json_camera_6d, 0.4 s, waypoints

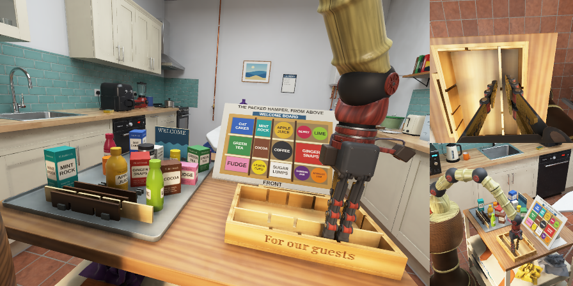R 242 168 416, -7 97 22, -22 20 -95, 20. Base. Camera 288, 7 -97 -22
{"arm": {"position": [0.242, 0.168, 0.416], "rotation": [0.972, 0.117, -0.202, -0.222, 0.201, -0.954], "gripper": 0.020}, "base": [0.000, 0.000, 0.000]}

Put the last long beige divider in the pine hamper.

{"arm": {"position": [0.238, 0.141, 0.410], "rotation": [0.974, 0.110, -0.200, -0.219, 0.207, -0.953], "gripper": 0.020}, "base": [0.000, 0.000, -0.001]}
